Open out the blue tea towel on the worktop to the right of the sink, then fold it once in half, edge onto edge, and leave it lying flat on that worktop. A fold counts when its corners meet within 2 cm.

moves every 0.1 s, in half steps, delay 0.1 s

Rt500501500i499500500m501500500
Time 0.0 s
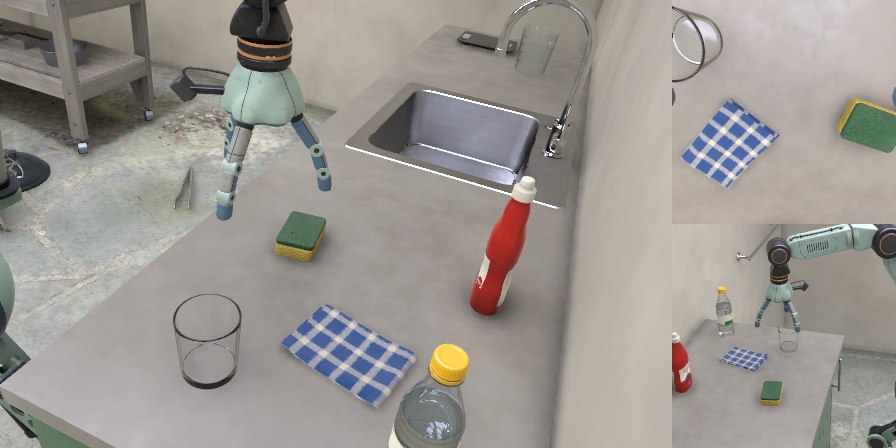C535 R487587400501600500541500591142t500418647i571541647m429541647e399520404

R505510496500508500500t500512500i490494500m510494500
R515528489500520500500
R522540486500528500500t500510499i491495499m509495499
R526544484500530500500t500507499i491495499m509495499
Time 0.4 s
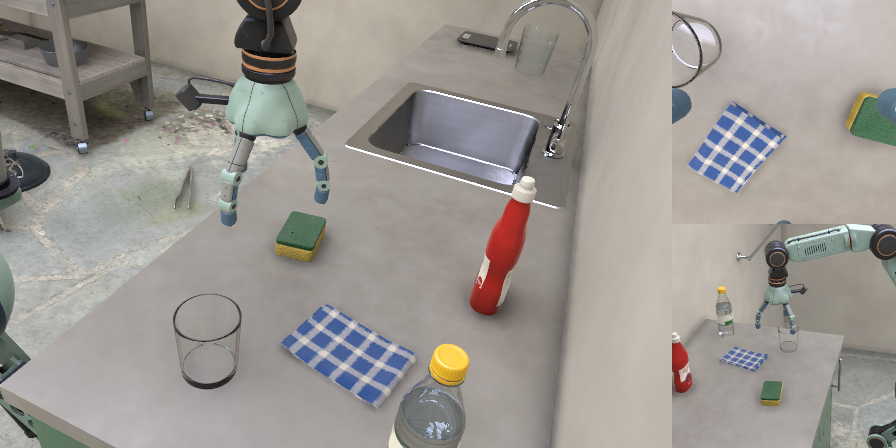C535 R489591398501600500550500587125t500429647i561535647m439535647e401521403

R526546484500532500500t500506500i490495500m510495500
R525546483500532500500t500505500i490494500m510494500
R525546483500532500500t500506500i489494500m511494500
R525546483500532500500t500507500i490494500m510494500
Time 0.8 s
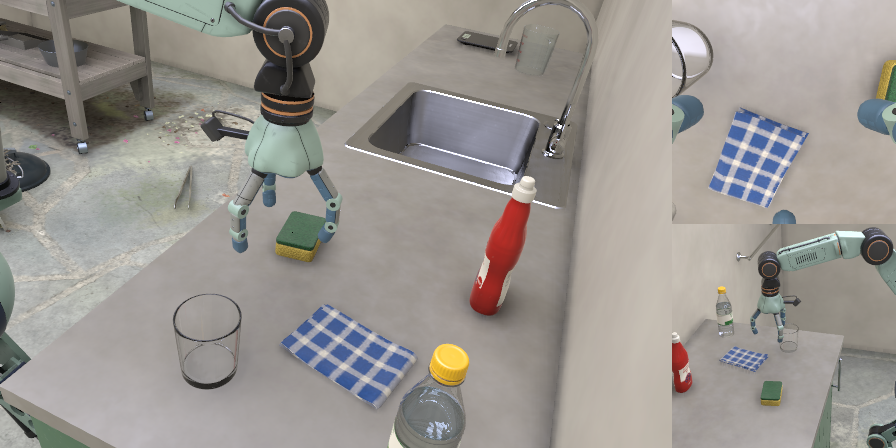C535 R494601394500600500569500572104t500437647i550529647m450529647e407525402

R526544484500532500500t500508500i490494500m510494500
R526544484500532500500t500508500i490494500m510494500
R523544483499530498500t500509500i490494500m510494500
R522540484499528498500t500509500i490494500m510494500
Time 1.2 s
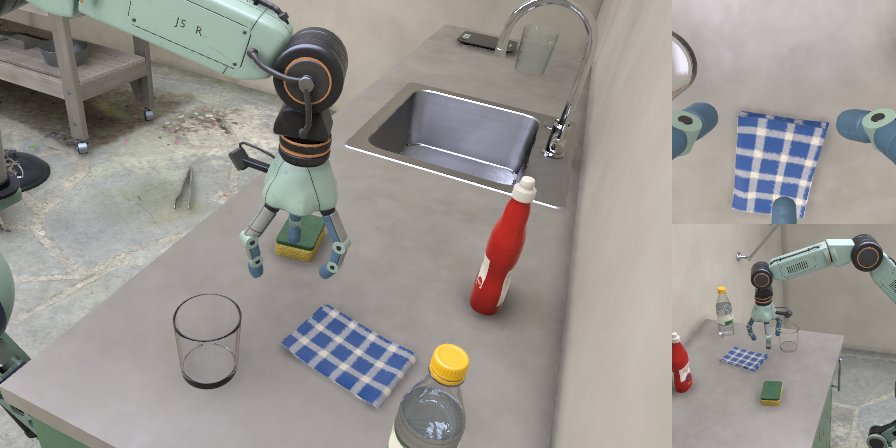C535 R500611391500600500585500553078t500446646i538522647m462522647e414531400

R516526491500520500500t500511500i490494500m510494500
Rt500512500i491494500m509494500
Rt500512500i496497500m504497500
Rt500512500i496498500m504498500
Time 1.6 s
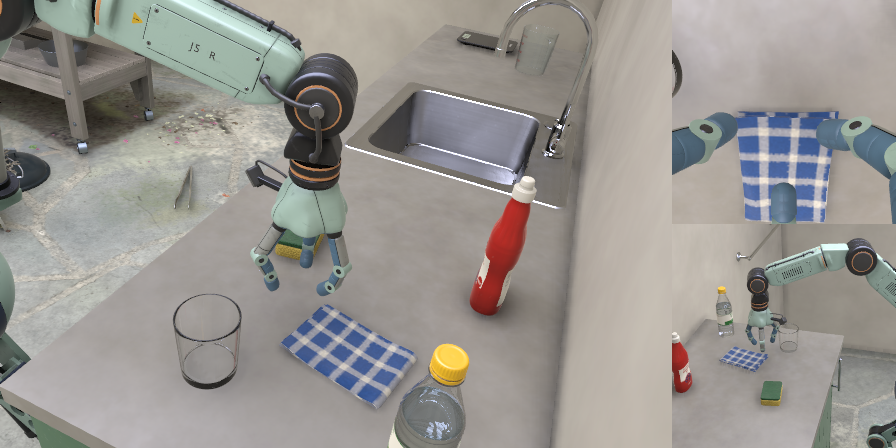C535 R503616389500600500591500542052t500460647i527515647m473515647e418534399

R499500498t500501499i497499499m503499499
Rt500508498i485492495m515492495
R500500500t500505500i499500500m501500500
Rt500503501
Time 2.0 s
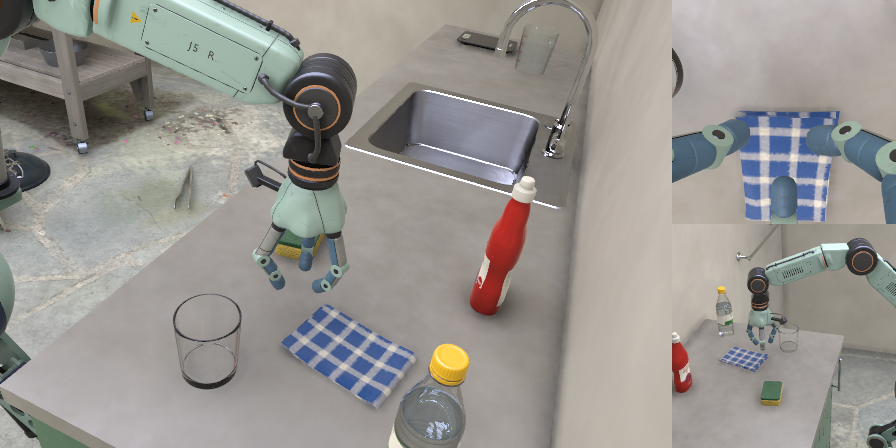C535 R503616389500600500590500543033t500469645i519511644m481511644e418534399

R502504499t500499501i504502502m496502502
R508518494t500501500i503502501m497502501
R516536491
R525552487
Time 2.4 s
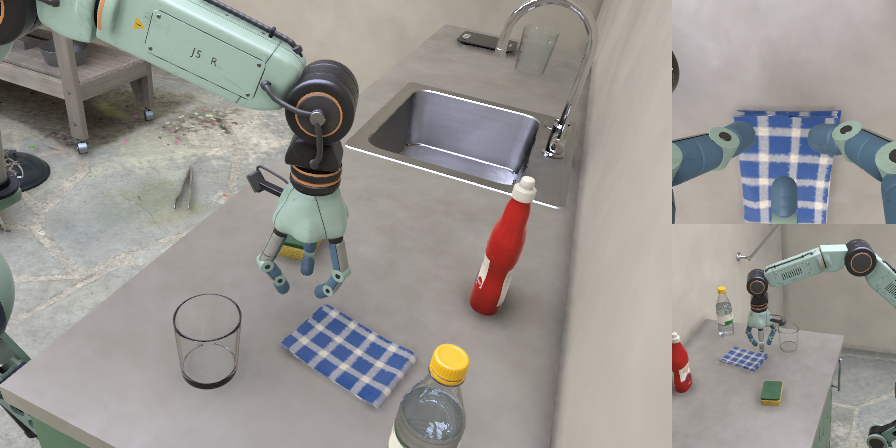C535 R504618388500600500590500543039t500471646i523513646m477513646e419535399

R528558484i501500500
R520554487m499500500
R512544493
R507532497
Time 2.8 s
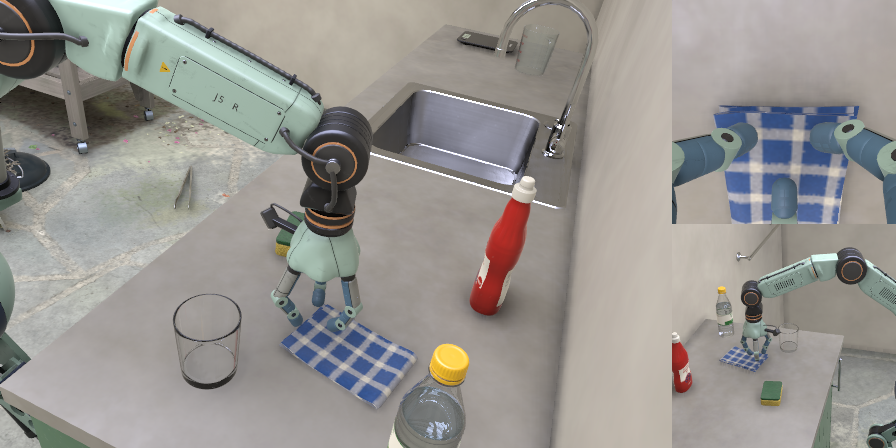C535 R509630385500600500590500543040t500472646i524514647m476514647e425543397

R502522499
hold
R500502500
hold
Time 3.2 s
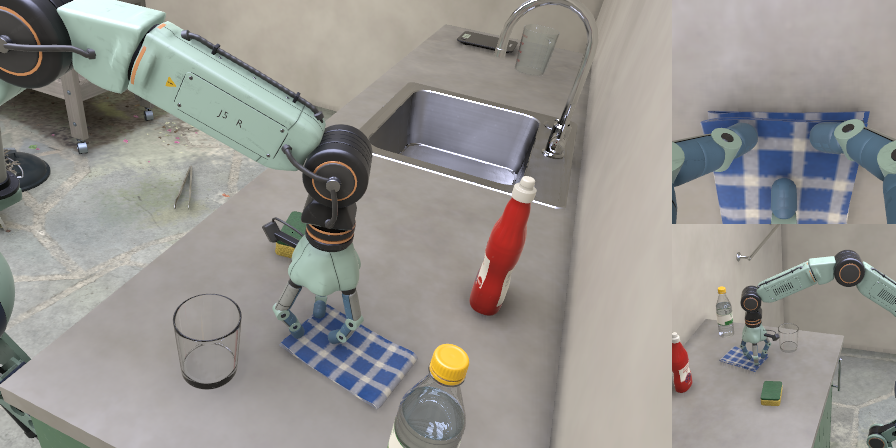C535 R509634385500600500590500543040t500472646i524514647m476514647e427545397

hold
R500502500
R500504500
hold
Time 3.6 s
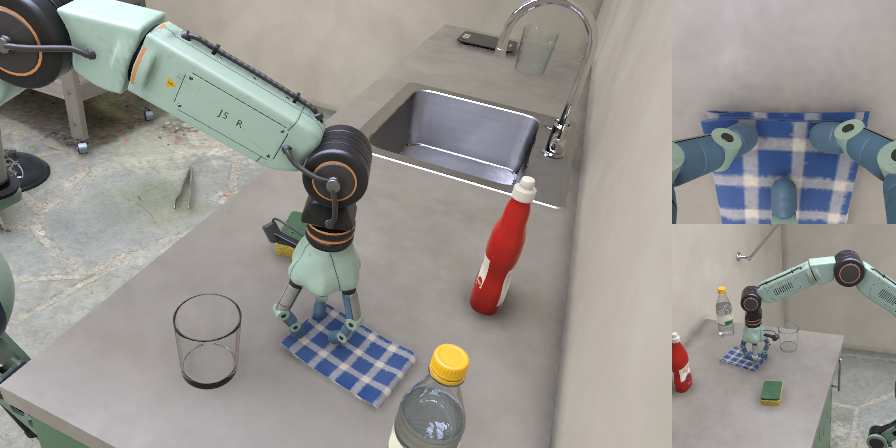C535 R509634385500600500590500543040t500472646i524514647m476514647e427545397

hold
hold
R500504500
R500506500
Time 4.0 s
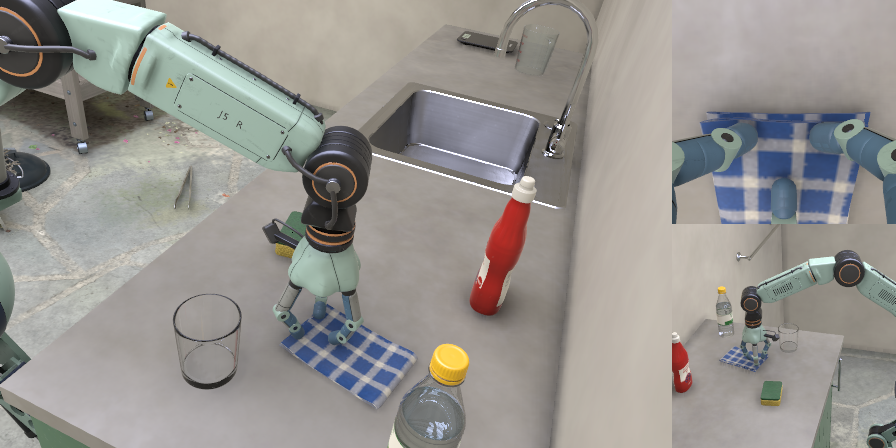C535 R509635385500600500590500543040t500472646i524514646m476514647e427545397

hold
hold
R475504508500498500500t500500501i501501501
R449504518500496500500
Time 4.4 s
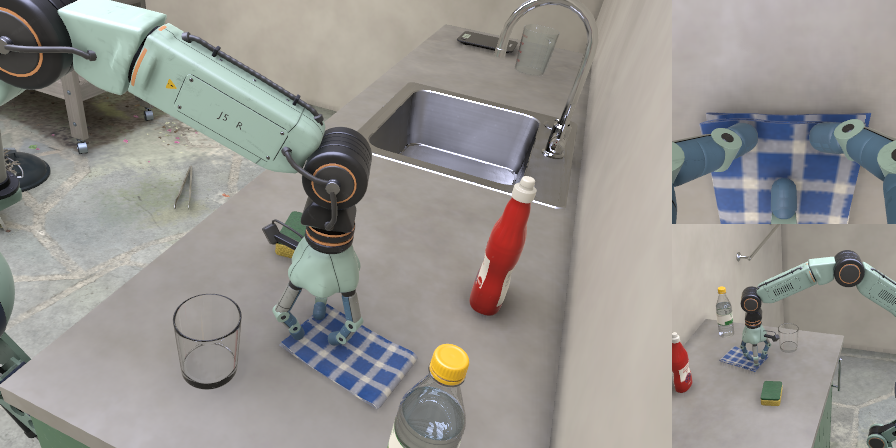C535 R509635385500600500590500543039t500473646i524514646m476514647e427545397

R429504526500492500500t500499501
R422504531500490500500
R420504532500490500500
R418504531499490503500t500497500
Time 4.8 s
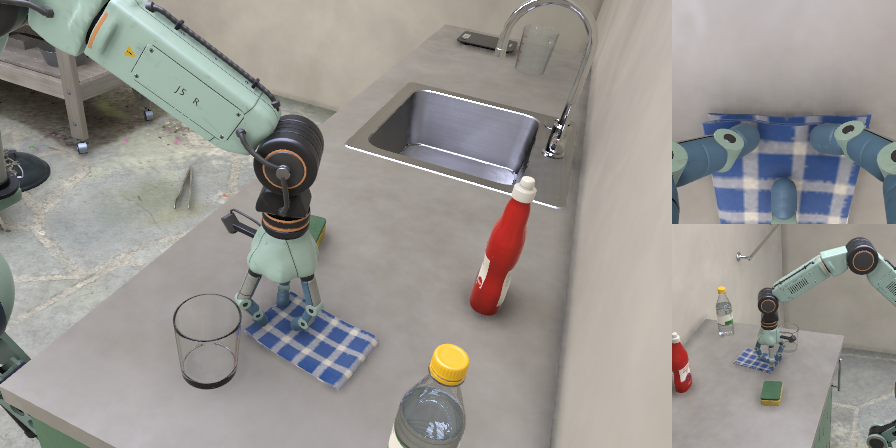C535 R494635391501600500588499548039t500473646i523514647m475514647e418534399

R417504529499490503500t500497501i503500501
R418504531501490502500
R418504531501492502500
R419504530501492502500
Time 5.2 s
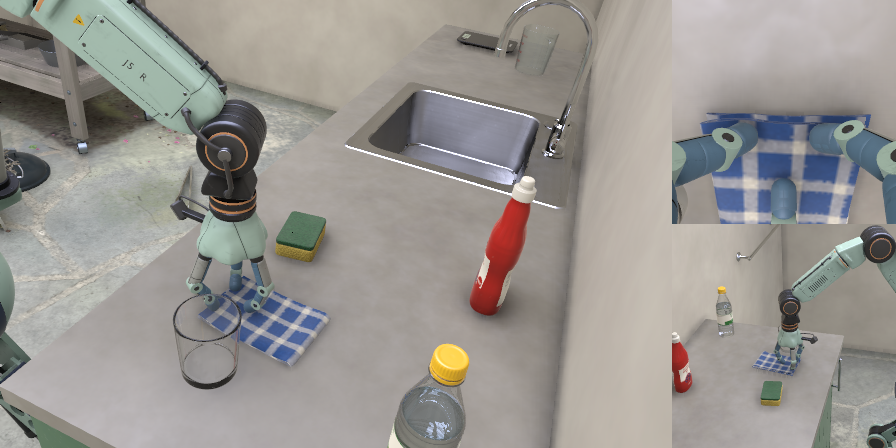C535 R476635398501600500584500554040t500472647i523514647m475514647e405524402

R430504526501492502500
R444506522500492500500
R468506512i503500500
hold
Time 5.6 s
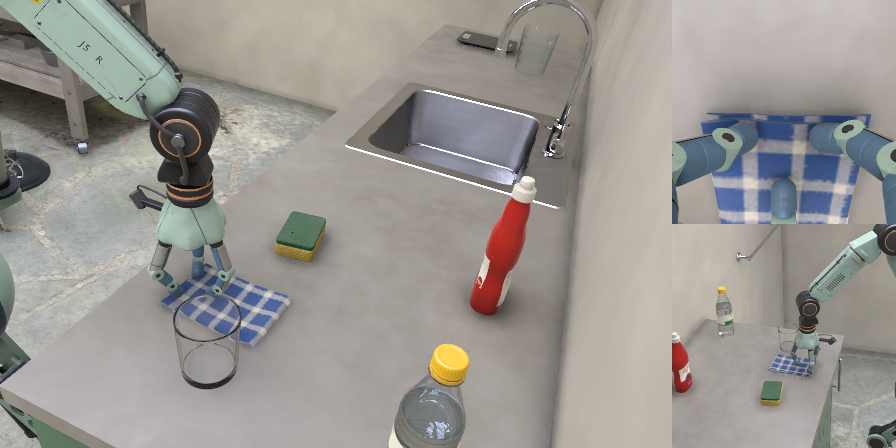C535 R463635403501600500581499559039t500472647i523514647m475514647e395517403

R498504501501500502500t500497500
Ri503500501
R499502503
R501488506500498500500t500498501i503501501
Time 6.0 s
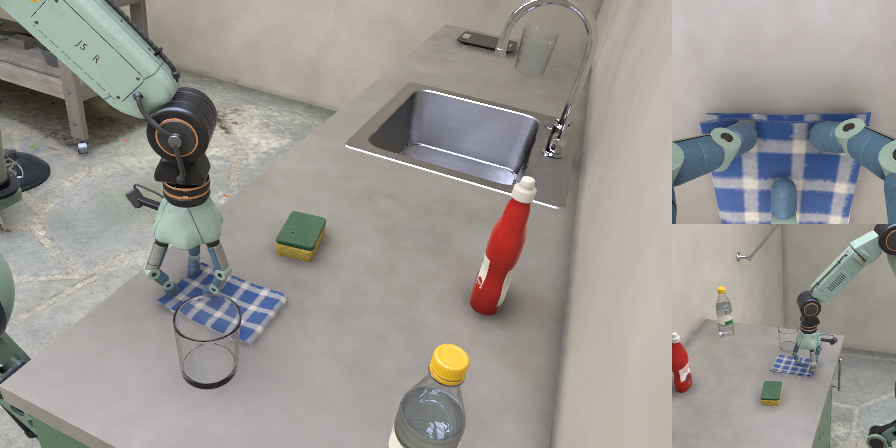C535 R462635403500600500581500559040t500472646i525513646m476514646e394517403

R506476513500494500500i501501501m501500500
R514484527500488500500t500504499i494498498m505497498
R520500535500484500500t500502499i498500499m500500501
R515514524500488500500t500501500i499500500m499501501
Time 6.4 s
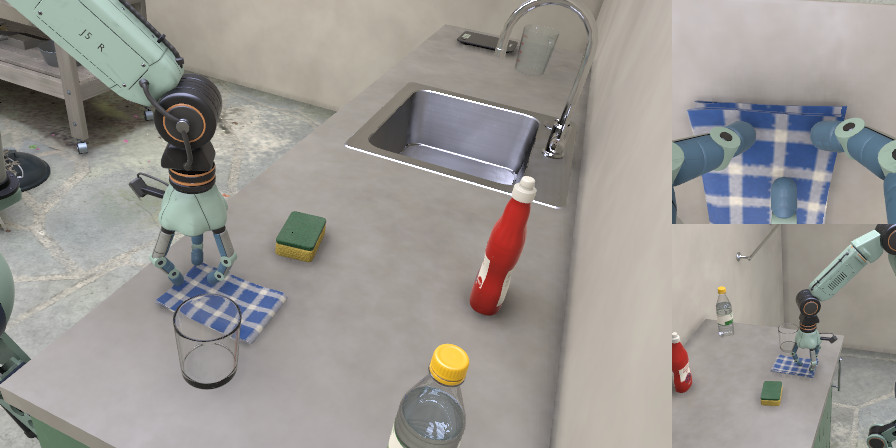C535 R464632407500600500577500564038t500472646i523513646m478513646e394517404

R506518508
R498512501
hold
R500500500
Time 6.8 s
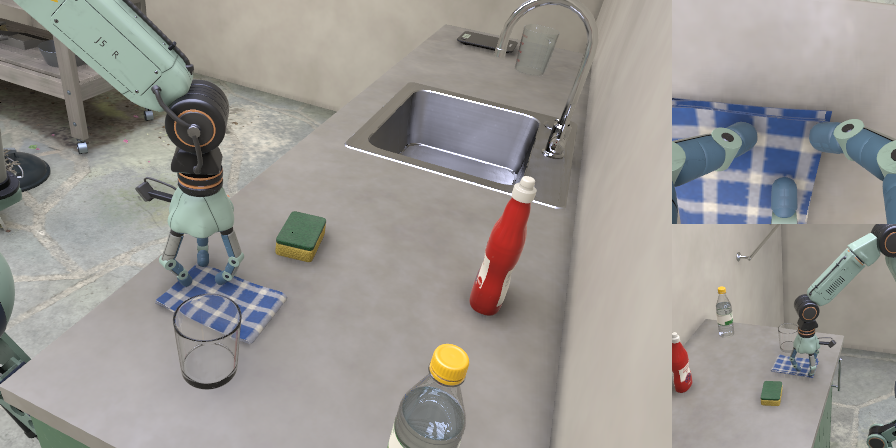C535 R465635409500600500575500567040t500472647i524513646m476514647e397518405

hold
Rt500506500i496498500m505497500
hold
Rt500506500i496498500m505497500
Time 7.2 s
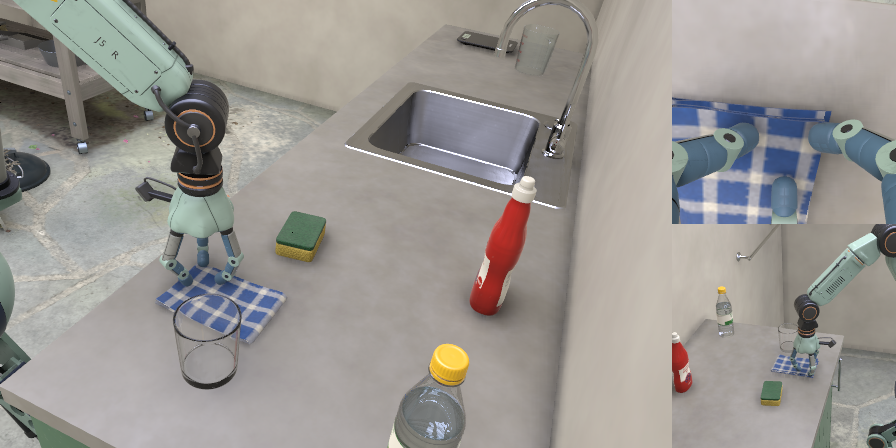C535 R465634410500600500575500567035t500475647i522513647m478513647e397518405

Rt500506500i496498500m505497500
Rt500506500i496498500m505497500
Rt500506500i496498500m505497500
Rt500506500i496497500m506497500
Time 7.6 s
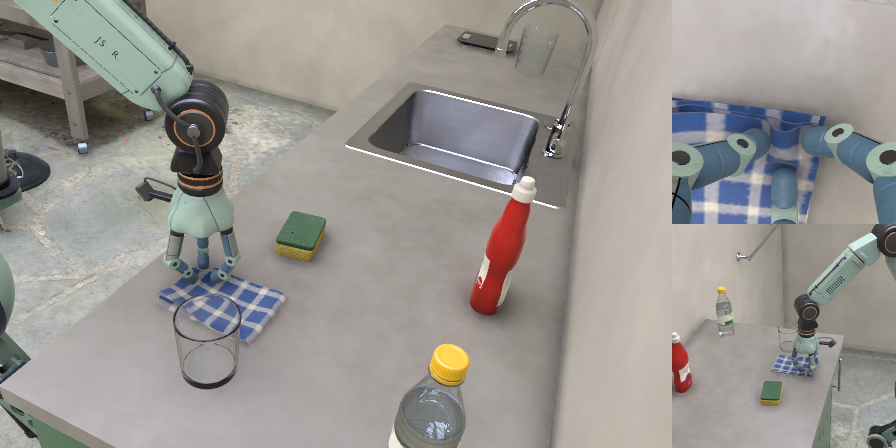C535 R465634410500600500575500567022t500482647i518510647m484510647e397518405

Rt500506500i495497500m506496499
Rt500506500i495497500m506496499
Rt500506500i495497500m505497500
Rt500506500i495497500m505497500
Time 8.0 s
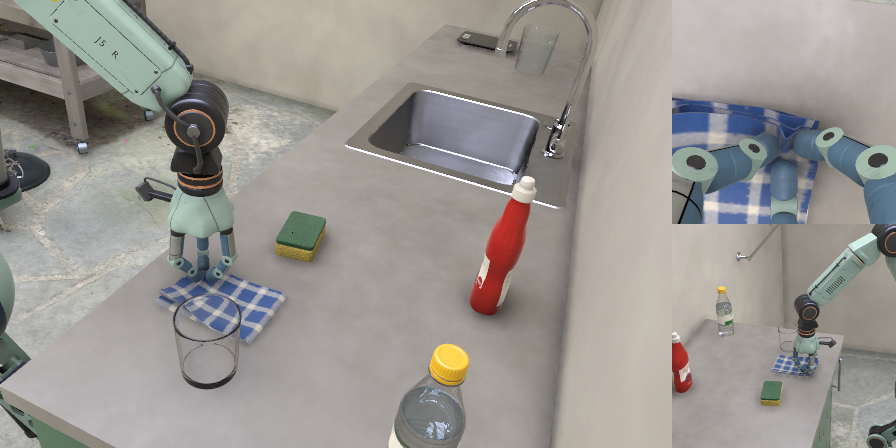C535 R465634410500600500575500567009t500489647i513508647m490506647e397518405

Rt500506500i495497500m505497500
Rt500507499i494496499m506497499
Ri495497499m506496499
Rt500504498i495497498
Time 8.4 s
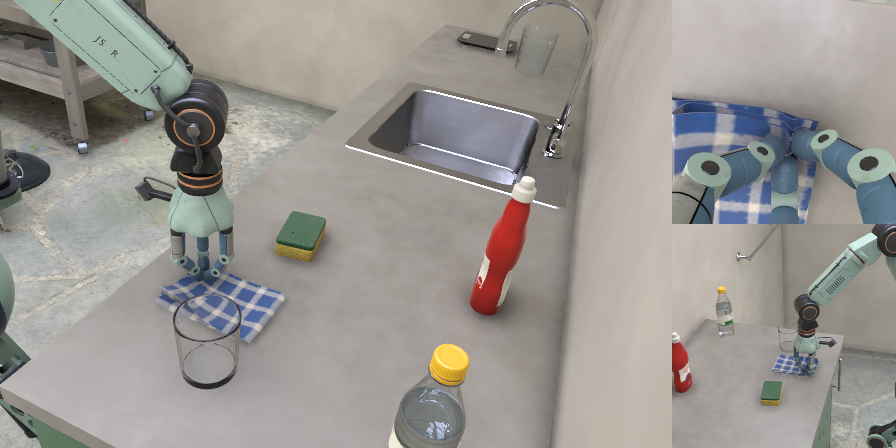C535 R465634410500600500575500567004t500493649i512507649m493505648e396518405

Rt500507496i491494495m508495495
Rt500511494i487492492m512493492
Rt500511495i487492493
Rm511493493
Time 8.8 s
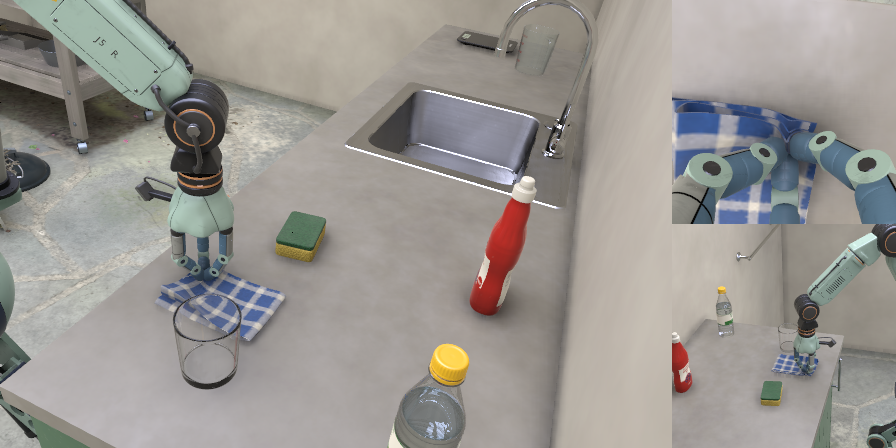C535 R465634410500600500575500567000t500494648i510507648m495504648e396518405

hold
hold
hold
R500504500
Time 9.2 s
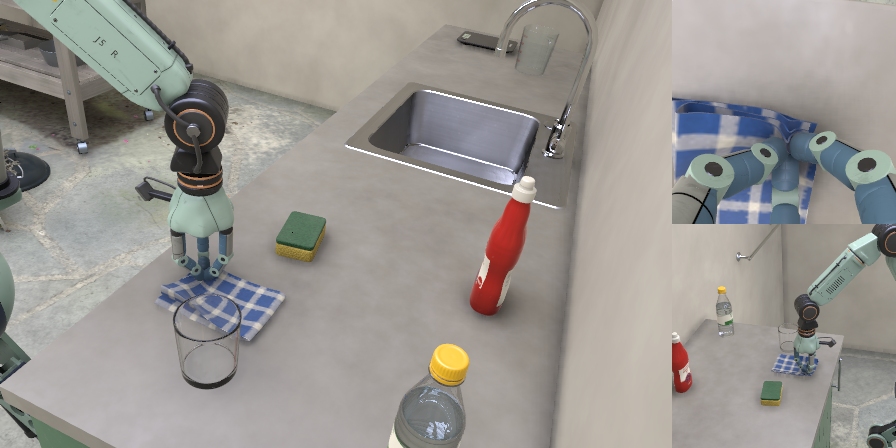C535 R465634410500600500575500567000t500495648i510507648m495504648e396518405

hold
hold
hold
hold
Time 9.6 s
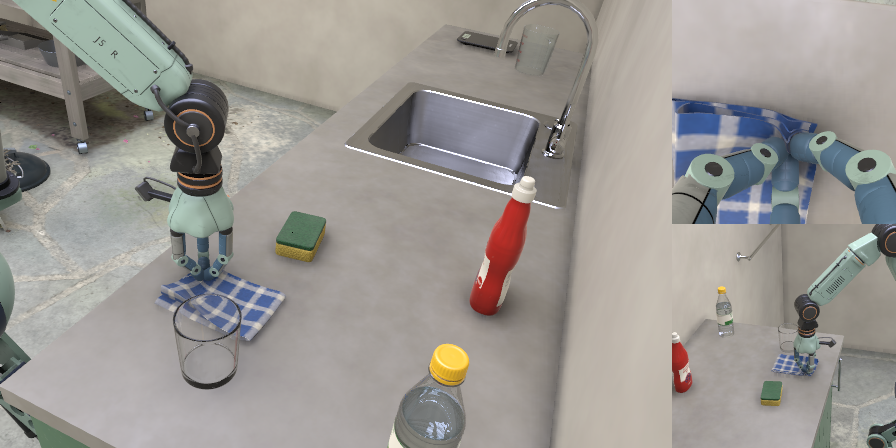C535 R465634410500600500575500567000t500495648i510507648m495504648e396518405

hold
hold
hold
R500506500
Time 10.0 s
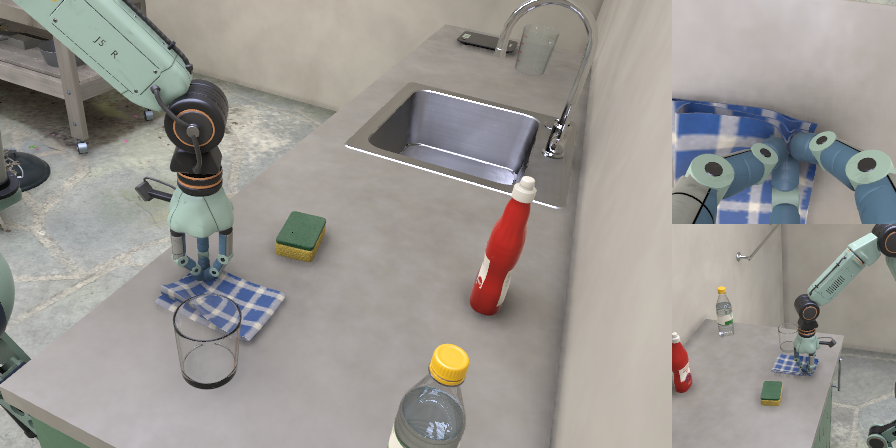C535 R465634410500600500575500567000t500495648i510507648m495504648e396518405

hold
hold
R509484496500504500500
R517462493500512500500
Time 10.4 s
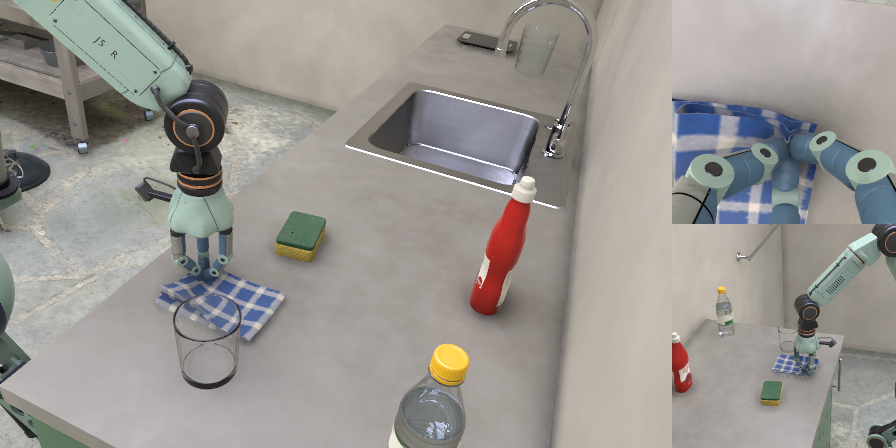C535 R465634409500600500575500566000t500495648i510507648m495504648e397518405

R522448491500516500500
R524446490500518500500
R525452492500518500500
R520462491500514500500
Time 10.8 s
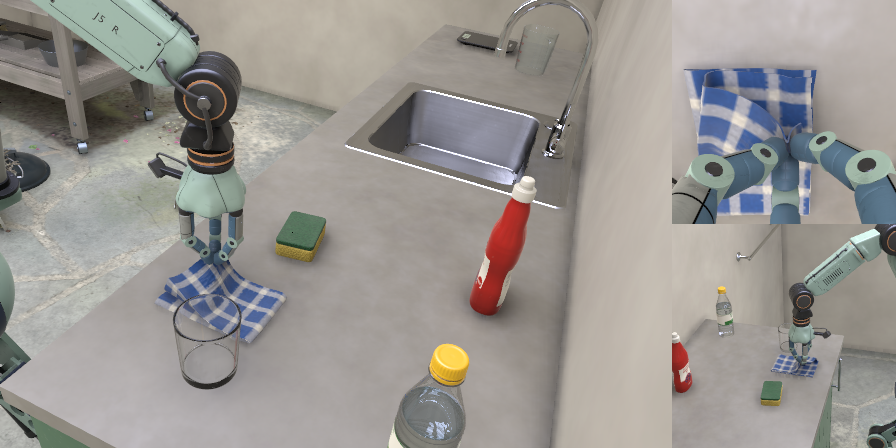C535 R470623407500600500582500557000t500495648i510507648m495504648e395517405

R511480495500508500500
R504492498
hold
hold
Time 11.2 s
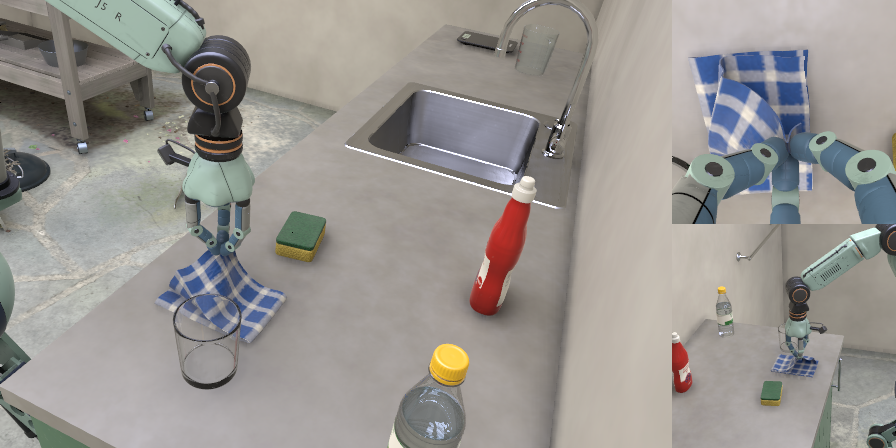C535 R472619406500600500585500552000t500495648i510507648m495504648e394517405

R515482494500510500500
R531464487500522500500
R542454482500530500500
R546454480500536500500
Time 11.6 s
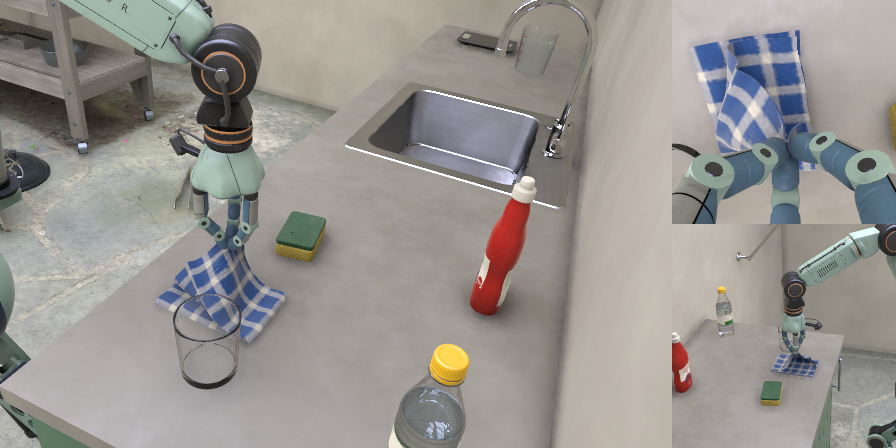C535 R477614404500600500590500543000t500495648i510507648m495504648e395518404

R550458480500538500500
R550466480500536500500
R550476479500536500500
R550482479499536498500
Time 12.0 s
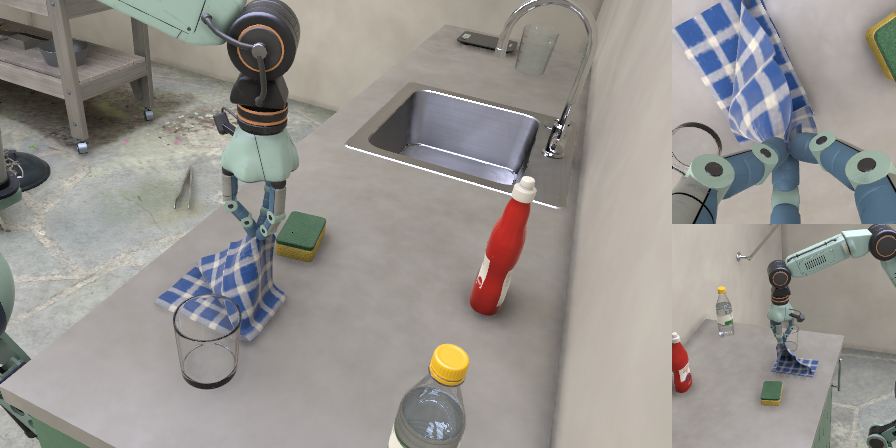C535 R488605400500600501599500516000t500495648i510507648m495504648e402521403

R550490479499536498500
R550496479499538498500
R550504479498538496500
R550512480498536496500
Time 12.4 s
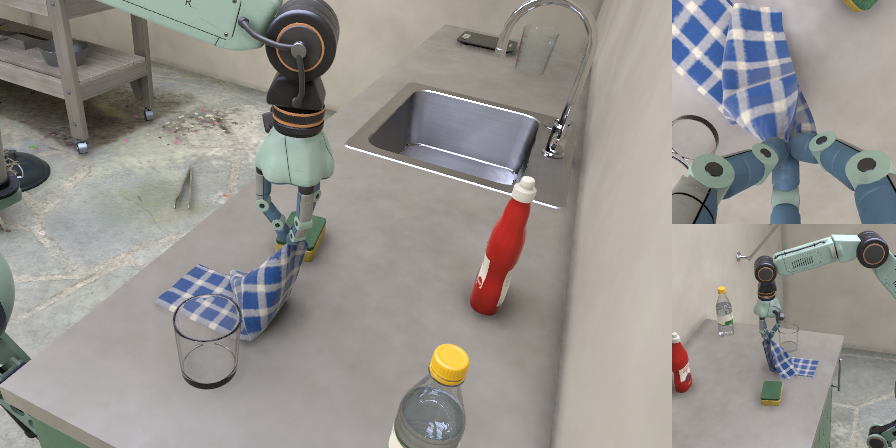C535 R499603395501600500599499487000t500495648i510507648m495504648e411528402

R550518480501536497500
R550526479501536497500
R549534477500536496500
R548542479500536496500
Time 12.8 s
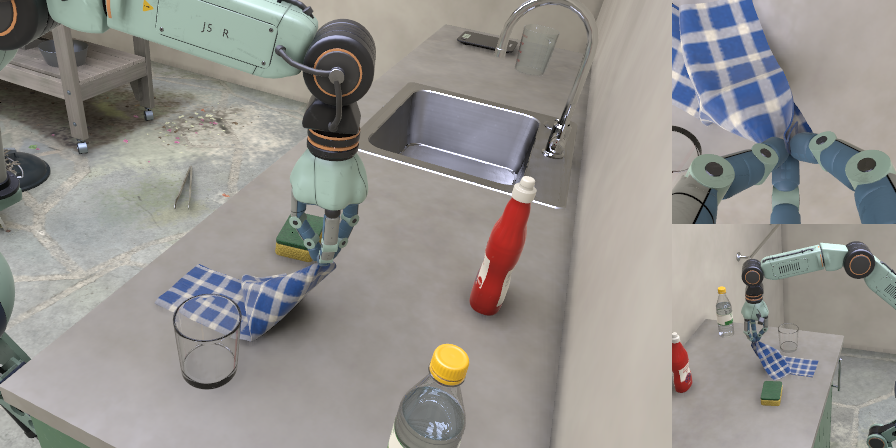C535 R510608390503600500592498460000t500495648i510507648m495504648e420537400

R549552481500536496500
R550564480500536496500
R546574480500534496500
R539574483500528496500
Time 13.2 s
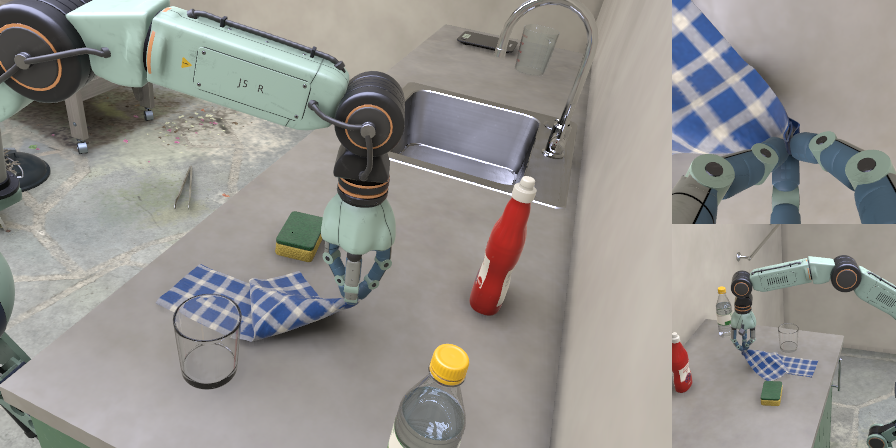C535 R520621385505600500577496436000t500495648i510507648m495504648e430549398

R528560488500520496500
R518544492501514497500
R509522496
R502508499
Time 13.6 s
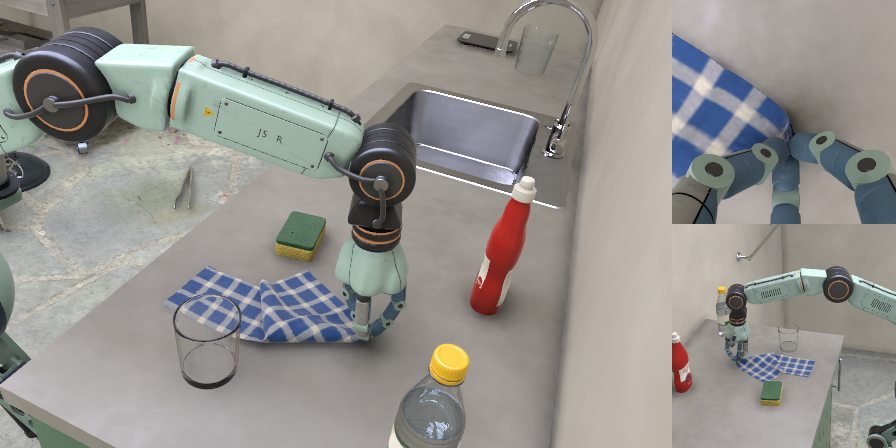C535 R526633383507600499567495426000t500495648i510507648m495504648e436559396

hold
hold
R500498500t500509495i488492493
Rt500502497i494496495m503497496
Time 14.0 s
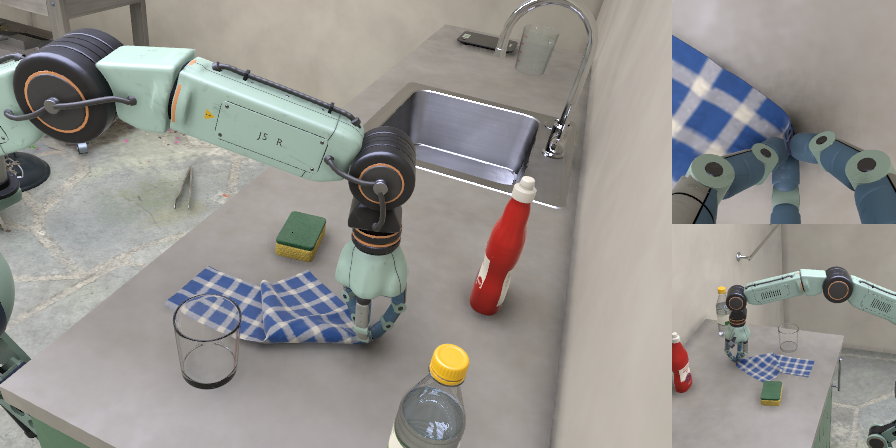C535 R526633383507600499567495426000t500495648i510507648m495504648e436559396

R500498500t500488499i505502498m490504498
Rt500483500i513507499m482509499
Rt500480500i515508500m481510500
Ri511506500m487507500
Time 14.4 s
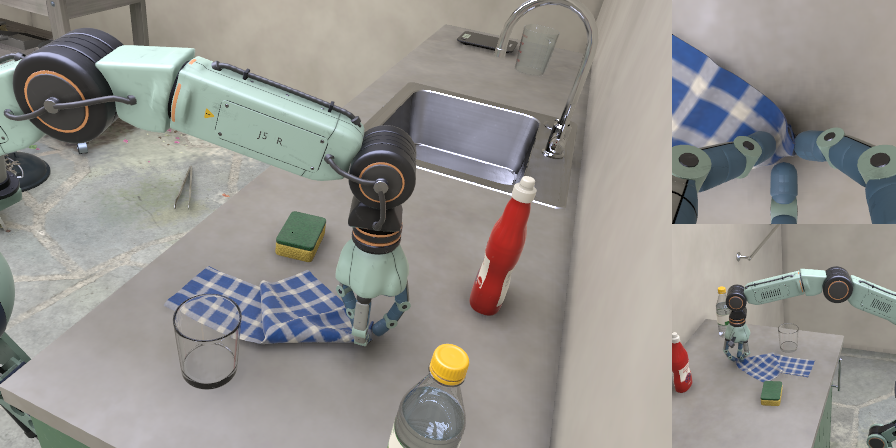C535 R526632383507600499567495426021t500482647i517510647m484509646e436559396

Ri505502500m494503500
Rt500501499i499499500m501500500
R500484500t500505499i496498499m503499499
R500462500t500508498i492496498m507496498
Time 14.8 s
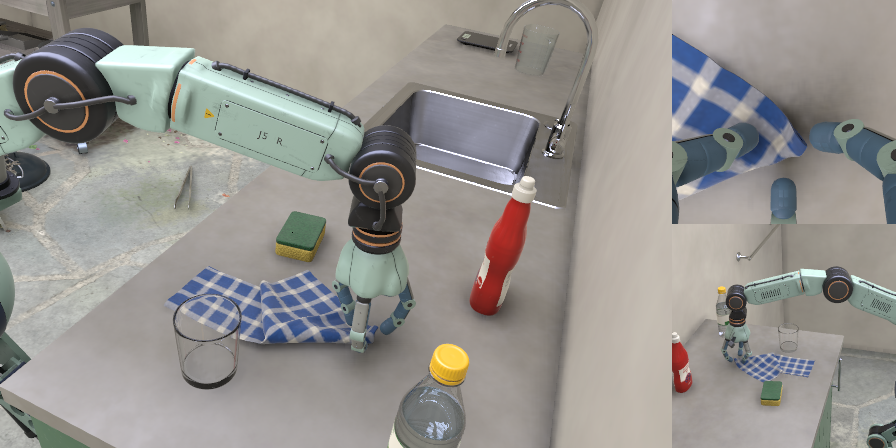C535 R526632383507600499567495426038t500474647i523513647m477513646e436559396

R486450517498484501500t500501500i498499500m502499500
R465452541497460503500t500503499i495497498m505497499
R449462559498444505500t500498501i502501501m499501501
R442476567499436507500t500498501
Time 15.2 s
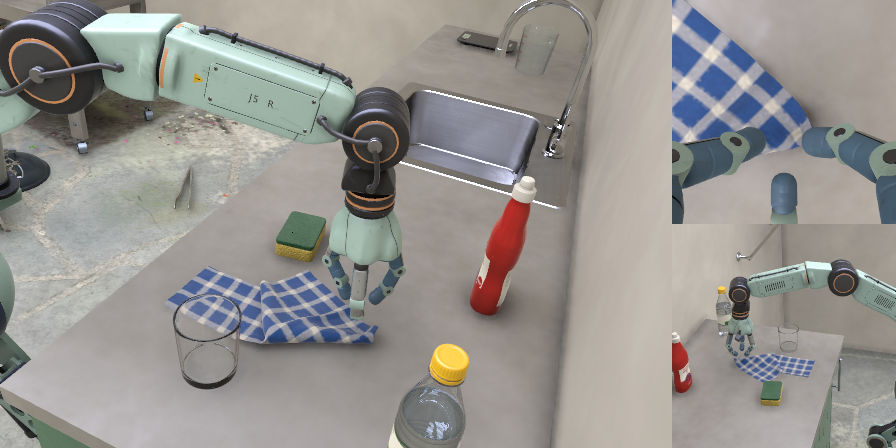C535 R521622389506600499580495441027t500478646i518510645m481511645e432552399

R441484569499432507500
R441486569499430507500
R447486560500438504500
R460490548502452504500
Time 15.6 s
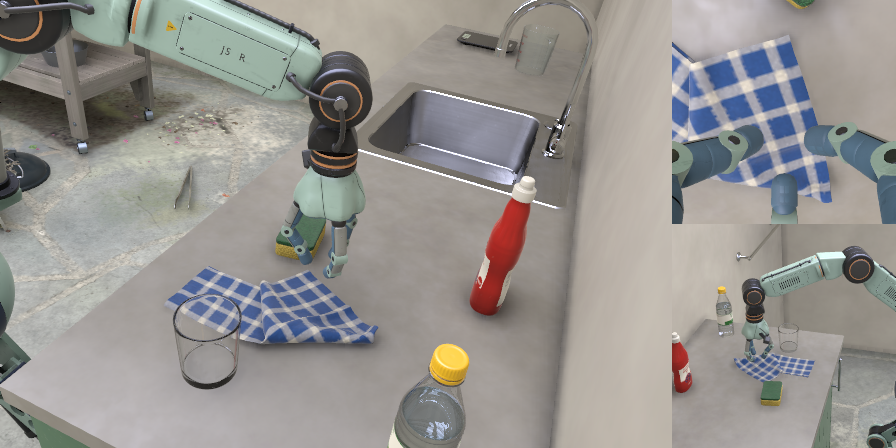C535 R508618404502600499599498489031t500476647i520512646m480512646e423539405

R476494530502470504500
R490498511
hold
hold
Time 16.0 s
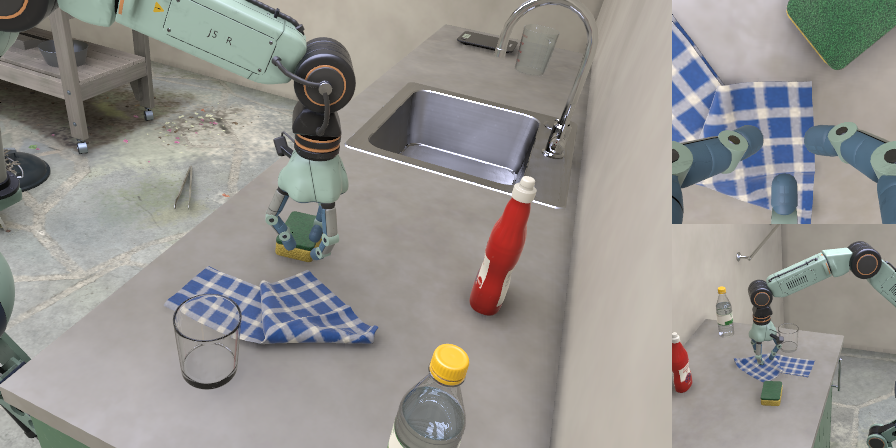C535 R504617410500600500600500507031t500476647i521512646m480512646e419534407

R502504499
R501520502
R501538502
R499554503
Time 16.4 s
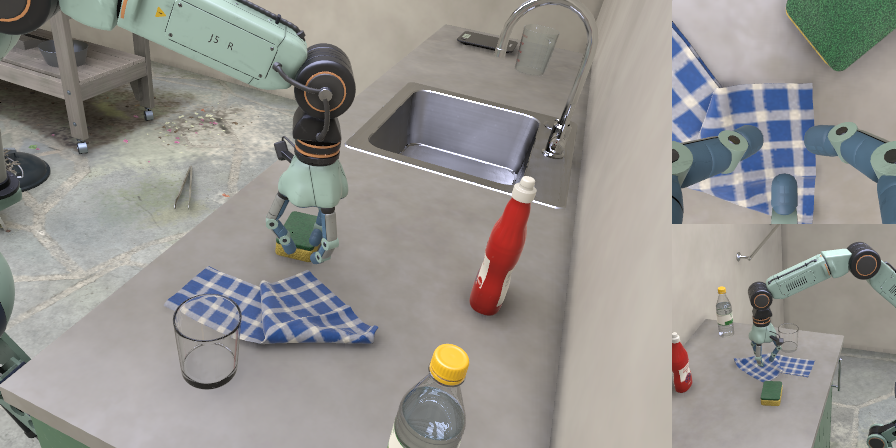C535 R504620410500600500600500507031t500476647i521512646m480512646e419534407

R499558503
R501548502
R500536500
R500528500
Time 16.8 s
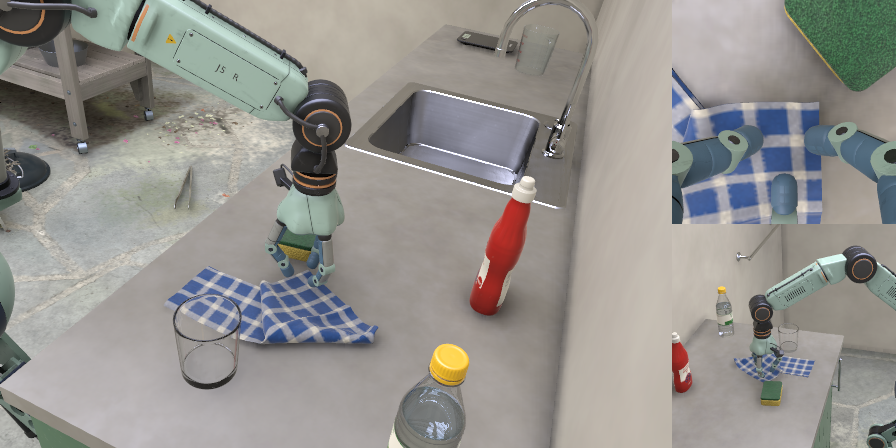C535 R504632410500600500600500507031t500476647i521512646m480512646e422537407

R500522500
R500512500
R500504500
hold
